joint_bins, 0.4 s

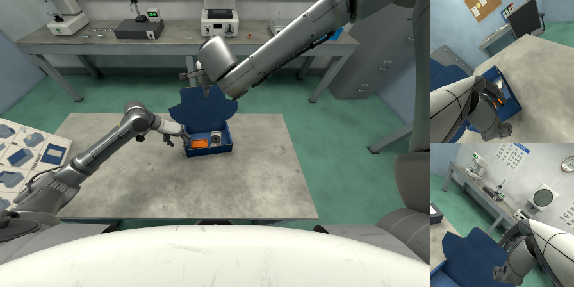R joints 114 39 -114 121 41 -58 117, 622 46 326, 20 3 -98, 95 24 20, 44, tips 14 21 134, 25 81 135, 7 81 135, -11 44 71. L joints 23 46 -30 121 72 -75 -28, 510 181 96, -1 0 -100, -16 99 0, 43, tips 14 -21 134, 25 -80 136, 7 -81 135, -11 -43 71. Torso joints 789. Base. Head 0 56. Camera 126 2 676, 56 0 -83, 0 -100 0

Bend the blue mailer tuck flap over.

116 109 124 86 138 141 124 110 128 128 128 128 128 128 128 128 128 128 128 128 126 126 126 124 126 131 124 107 128 128 128 128 128 128 128 128 128 128 128 128 128 128 128 128 128 128
